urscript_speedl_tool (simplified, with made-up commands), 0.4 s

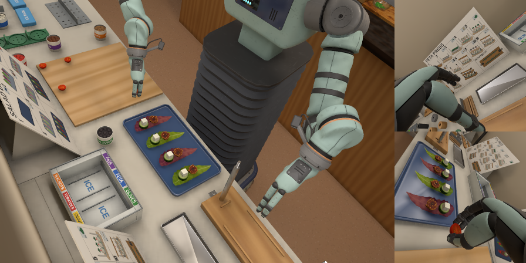R -58 815 828, -1 100 0, 3 0 -100, 17, tips 13 24 105, 18 53 105, 4 54 105. L 282 623 361, 0 100 0, 69 0 73, 81, tips 13 10 103, 18 -89 104, 3 -90 105. Base. Camera 908, 13 76 64, 98 -17 0

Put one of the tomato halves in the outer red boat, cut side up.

right: speedl(in_tool([0.196, 0.086, 0.039, 0.00, 0.00, -0.65]), a=5)
right: rq_move(248)
right: set_thumb([0.000, 0.000, 0.000])
right: set_index([0.000, 0.000, 0.000])
right: set_middle([0.000, 0.000, 0.000])
left: speedl(in_tool([-0.001, 0.000, 0.000, 0.00, 0.00, 0.00]), a=5)
left: rq_move(0)
left: set_thumb([0.000, 0.000, 0.000])
left: set_index([0.000, 0.000, 0.000])
left: set_middle([0.000, 0.000, 0.000])
set_base([0.000, 0.000, 0.000])
